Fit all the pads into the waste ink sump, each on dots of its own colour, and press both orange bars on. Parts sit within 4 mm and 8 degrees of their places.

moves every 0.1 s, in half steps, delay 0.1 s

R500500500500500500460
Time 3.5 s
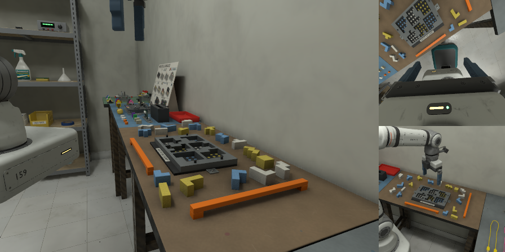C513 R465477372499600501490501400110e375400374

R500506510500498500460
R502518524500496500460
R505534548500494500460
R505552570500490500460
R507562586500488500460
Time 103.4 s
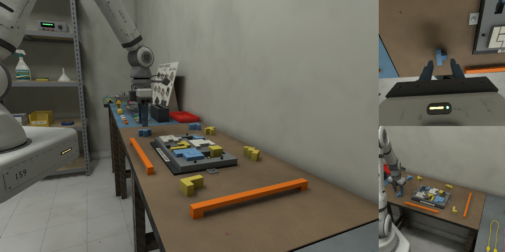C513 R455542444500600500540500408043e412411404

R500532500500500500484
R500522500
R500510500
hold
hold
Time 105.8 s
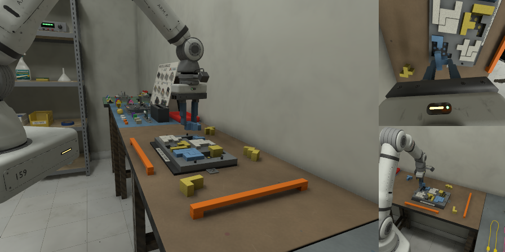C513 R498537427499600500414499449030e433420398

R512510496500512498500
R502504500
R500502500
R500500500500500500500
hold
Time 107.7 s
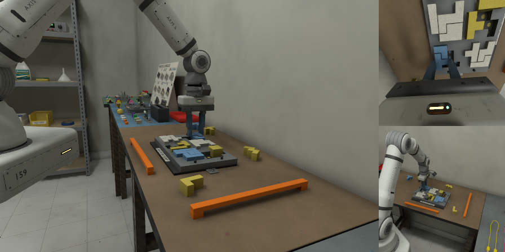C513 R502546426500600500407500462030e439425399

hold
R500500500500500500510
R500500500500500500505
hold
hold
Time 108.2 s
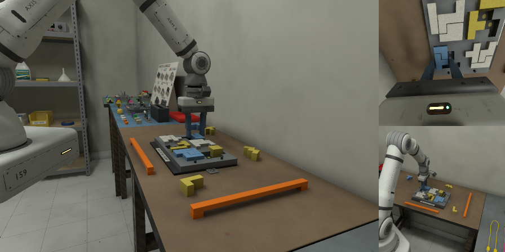C513 R502546426500600500407500462040e439425399

hold
hold
R498496500
R498482500
R500464508500500500496
R503456538500502500500
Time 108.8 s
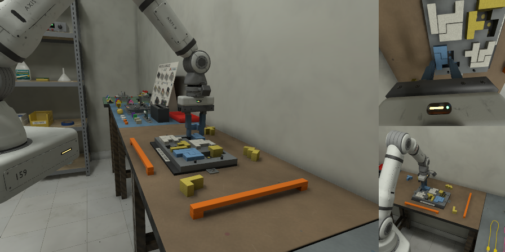C513 R502545426500600500407500462035e439424399

R505458570500504500500
R505474594500504500496
R506492606500504500500
R506500612500506500500
R506500614502506500500
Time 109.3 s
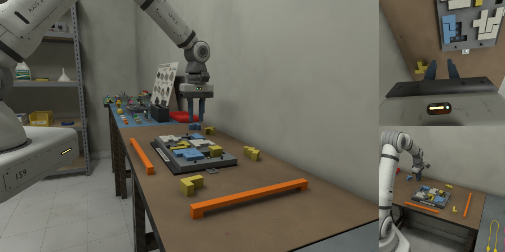C513 R503537445500600500406500465028e437426407

R506500612502504500500
R506504606500504500500
R503512592500504500500
R503516572502504500500
R503516540
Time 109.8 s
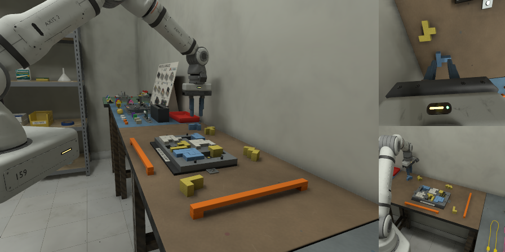C513 R504538474500600499405499469028e440438422

R500512516
R500506502
hold
hold
hold
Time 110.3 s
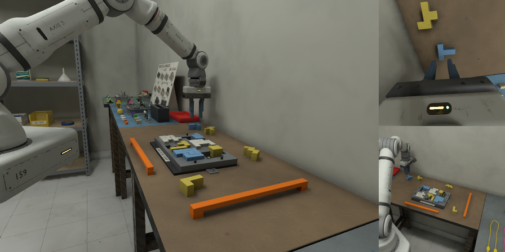C513 R504541480500600500404500470028e441441426

hold
R500512500
R500524502
R500532502
R500532500500500500484
R500522498
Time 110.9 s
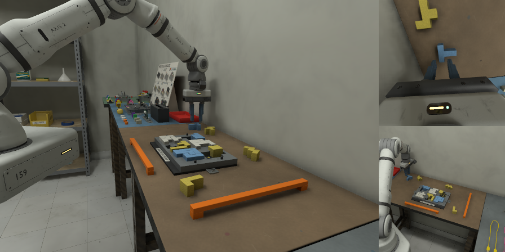C513 R504545480500600500404500470028e442443427

R500510500
R500502500
hold
hold
R500502500500500500496
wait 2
R500484500
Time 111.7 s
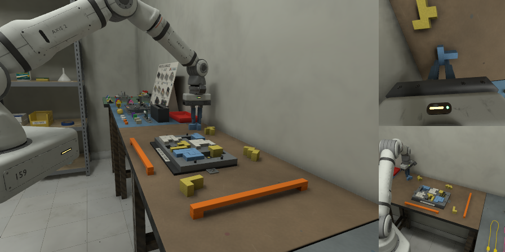C513 R504548480500600500404500470014e443445427

R498464496500498500500
R494446478500482498500
R489442458500464500500
R485460438500448500500
R481484426498436500500
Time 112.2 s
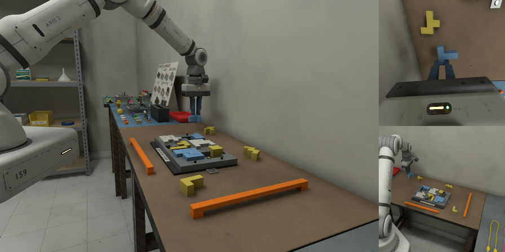C513 R503537474500600501412500453014e439437423

R479496420498430500500
R479498418498430500500
R479500418498430500500
R479500420498430502500
R481500420498430502500
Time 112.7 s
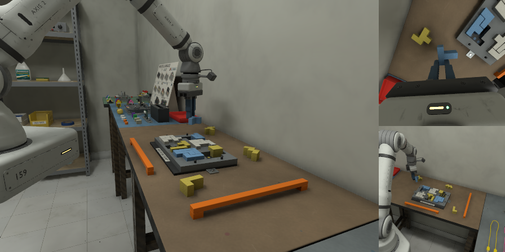C513 R497536452500600500458500409014e434426411

R481500418498430500500
R479500420498432500500
R479500422498434500500
R483506432500442500500
R487512448500454500500
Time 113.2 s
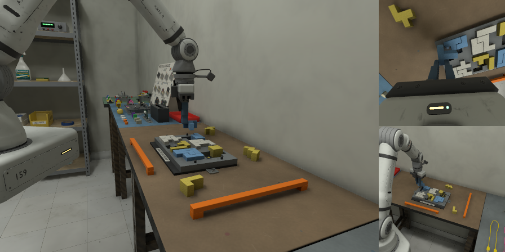C513 R492536430500600500520500402014e429418399

R492512470498472500500
R496510488498488500500
R498506496
hold
hold
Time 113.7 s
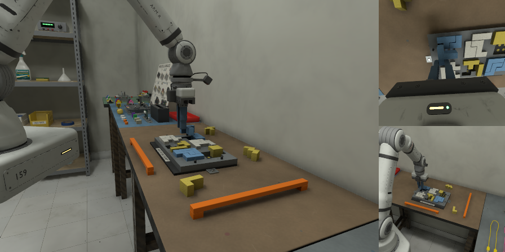C513 R491539424500600500537500407014e429417396

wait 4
R500504500
R500508500
R500512500
R500514500
R500516500
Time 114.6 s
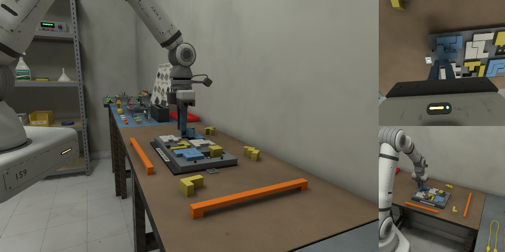C513 R491541424500600500537500407014e430418397

R500516500
R500518500
R500516500
R500512500
R500508500
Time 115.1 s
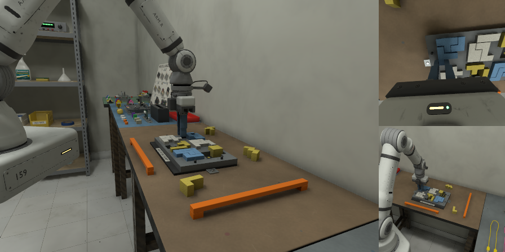C513 R491546424500600500537500407014e433420398

hold
R500502500
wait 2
R498502500500498500510
R498502500500498500505
hold
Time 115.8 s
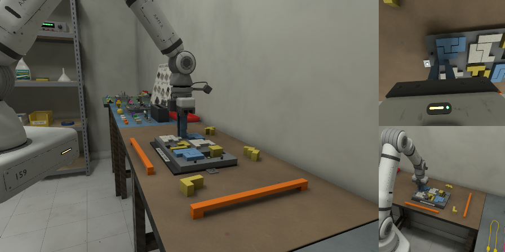C513 R491546424500600500538500407014e433420398

R500500500
R500488500
R502472500
R512460516500502500540
R533454540500504500500
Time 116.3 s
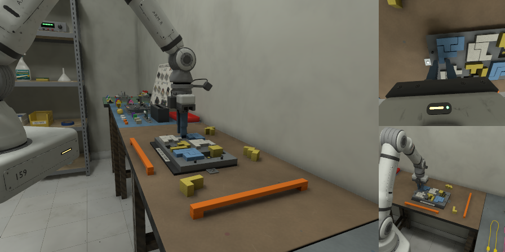C513 R491543425500600500538500407019e432419397

R553464563500504500500
R565484579500506500500
R569498585500506500500
R569502585500506500500
R563506577500506500500
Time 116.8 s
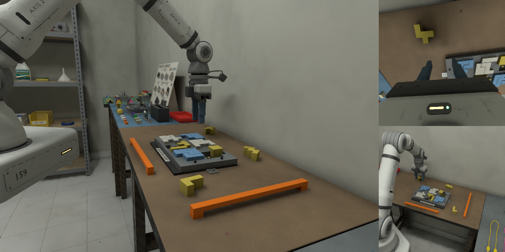C513 R507537444500600499533500406055e438426405

R551514563502504500500
R535518544502502500500
R516514522
R506508506
hold
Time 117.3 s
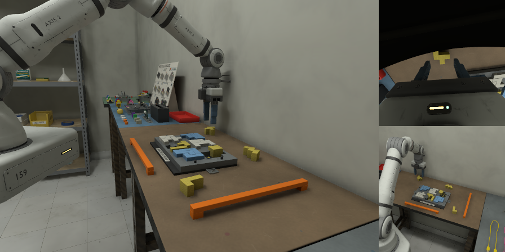C513 R516540457499600500531500405059e446439414

hold
hold
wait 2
R500512500
R500524502
R500532502
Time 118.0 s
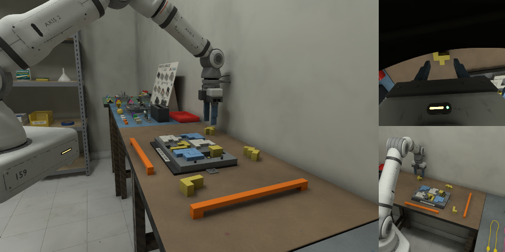C513 R517541456500600500531500405059e447439414

R500530500500500500485
R498522498
R500510500
R500502500
hold
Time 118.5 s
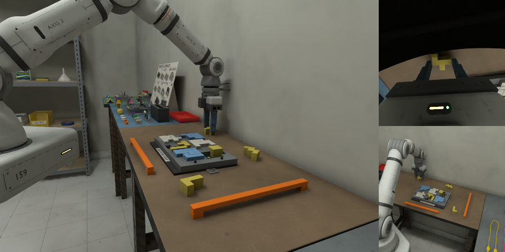C513 R517548457500600500531500405047e449442415

R498500500500500500496
hold
R500500500
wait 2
R500482500
R500460494500496500500
R500444470500480500500
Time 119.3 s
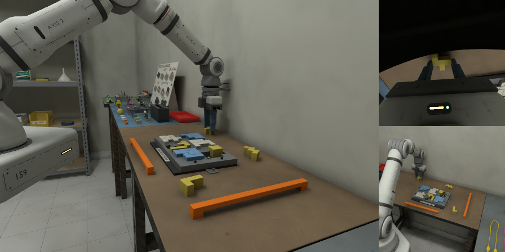C513 R517547457500600500531500405046e448441415

R499444442500462500500
R497462420500446500500
R497486406498438500500
R499498400498434500500
R499500398498432500500
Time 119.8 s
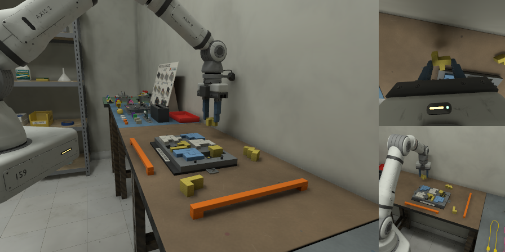C513 R516536440500600500564500423046e444431405

R497500398498430500500
R497500398498430500500
R499498398498432500500
R499498398498432500500
R499500400498432500500
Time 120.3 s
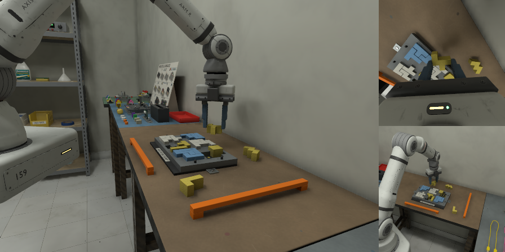C513 R516536412500600500597500477046e443425391

R499502402498434500500
R497506416500442500500
R497510434500454500500
R499512460498472500500
R502512484498488500500
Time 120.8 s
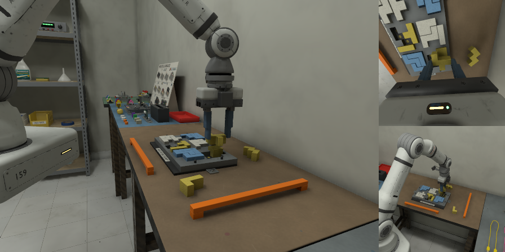C513 R516537389500600501595499532046e442423380

R500508496
hold
hold
hold
hold
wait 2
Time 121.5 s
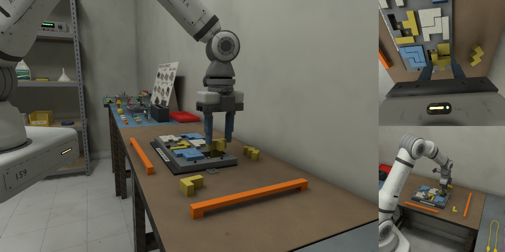C513 R516539386500600500593500537046e443424379

R500502502
R500506502
R500510500500498500500
R500514500
R500518500
R498518500
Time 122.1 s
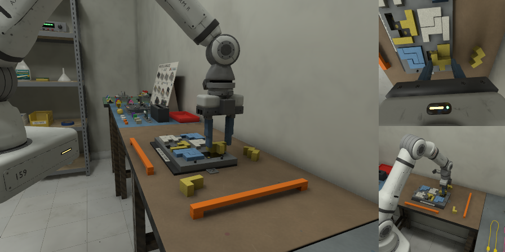C513 R516542387500600500592500538046e444425379

R498516500
R500516500
R500516500
R500510500
hold
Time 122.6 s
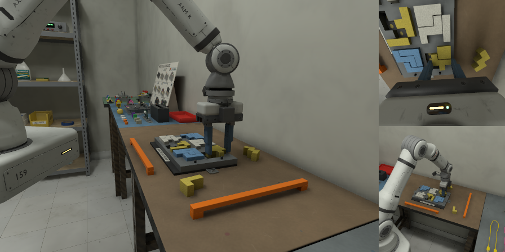C513 R516546386500600500592500538046e446427380

hold
hold
R500500500500500500510
R500500500500500500505
hold
hold
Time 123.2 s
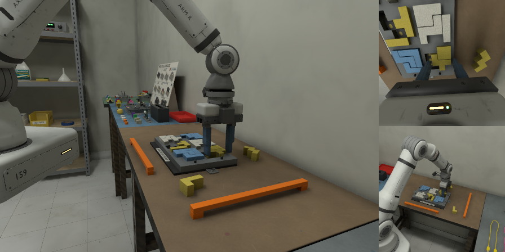C513 R516546386500600500592500538056e447427380

hold
hold
R498496500
R500482500
R504466500500504500496
R520456502500524500500
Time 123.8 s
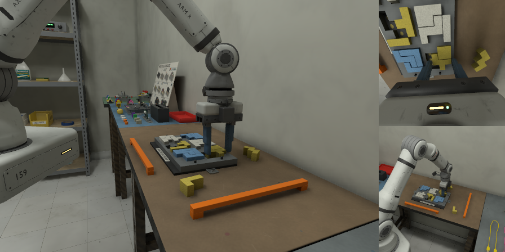C513 R516545386500600500592500538051e446426380

R540456503500544500500
R558472503500558500496
R564492503500568500500
R566502503502570500496
R564504505502568500500
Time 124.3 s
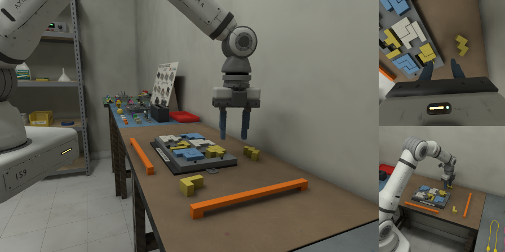C513 R528537387500600500600500497044e449429380

R556510503500558500496
R544516503500546498500
R524516502500528498496
R508512502
R502506500500502500496
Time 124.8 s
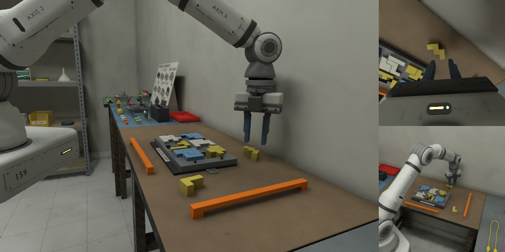C513 R541540388500600500587500451032e458440380

R500502500
hold
hold
hold
R500510500
R500524500
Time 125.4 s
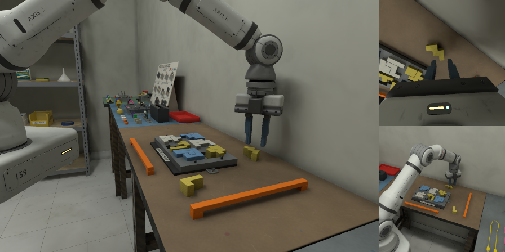C513 R541540388500600500587500450028e459440381

R500532500
R500530500500500498483
R498520500
R498512500
hold
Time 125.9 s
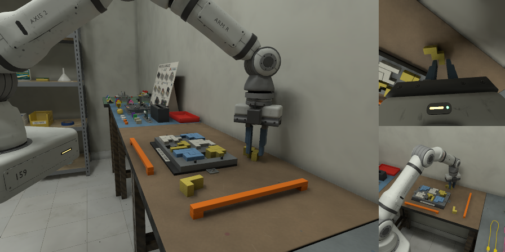C513 R541547388500600500587500450018e461443381

hold
hold
R500504500500500502496
hold
hold
R500484500
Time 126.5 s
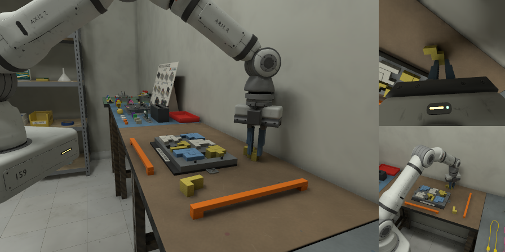C513 R541547388500600500587500450014e461443381

R496464500500504500500
R478446504500522500500
R456442511500544500500
R440462515500562500500
R430486517500574500500
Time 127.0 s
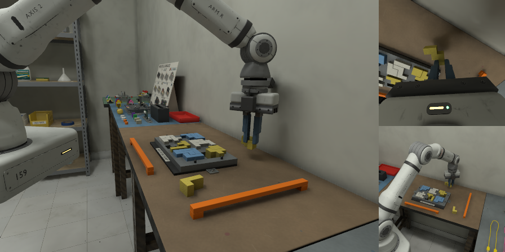C513 R536538390500600500577500436014e455436381

R428498517502580500500
R426498519502580500500
R424498519502580500500
R426500519500580500500
R426500517500582502500
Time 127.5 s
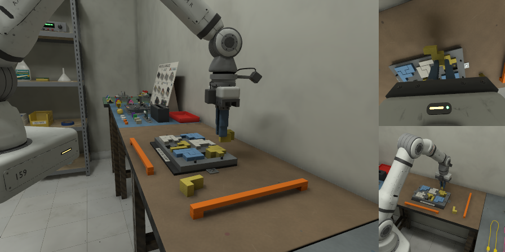C513 R517536394501600500514500401014e442423383

R426500519502582502500
R426498519502580500500
R426498519500580500500
R426500517500580500500
R428502517502578500500
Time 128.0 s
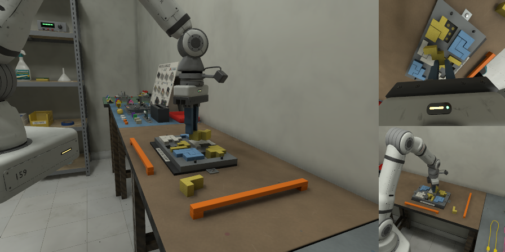C513 R496536399500600500442500419014e430415384

R438506515502568500500
R452510513500552500500
R472514508500532502500
R488512502502514502500
hold
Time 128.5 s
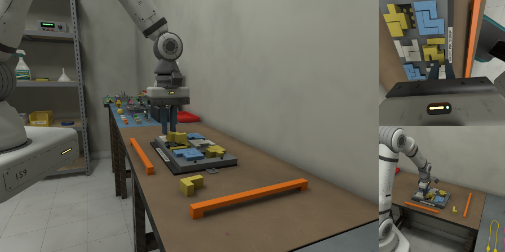C513 R482538402500600500408500461014e422411385

R500500500500500500500
hold
R500500500
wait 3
R500502500
R498504500
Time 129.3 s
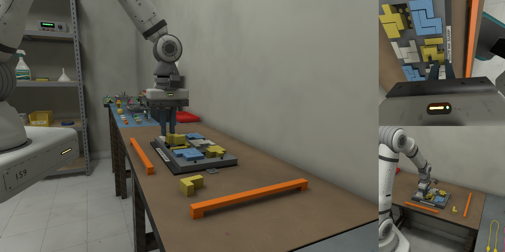C513 R481539402500600500407500462014e422411386

R498510498
R500514498
R500518500
R500518500
R500518500
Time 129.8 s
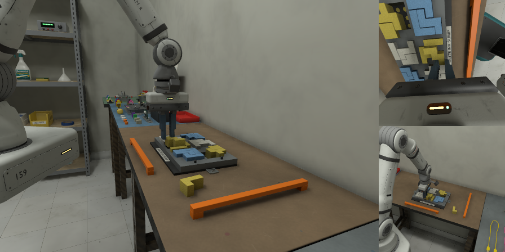C513 R481542402500600500407500462014e424412386

R500516500
R500512500
R500510500
hold
hold
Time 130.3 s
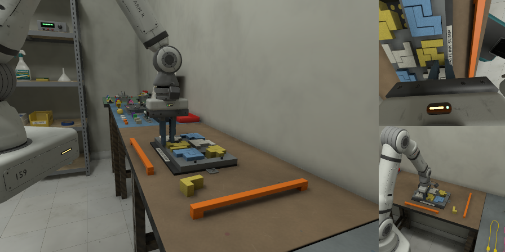C513 R481546402500600500407500462014e427414387

R500502500500500500510
R500502500500500500505
hold
hold
hold
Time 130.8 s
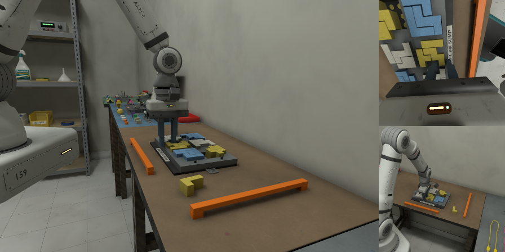C513 R481547402500600500407500462024e428414387

R500498500
R500496500
R500480500
R502464492500500500540
R509456462500498500500
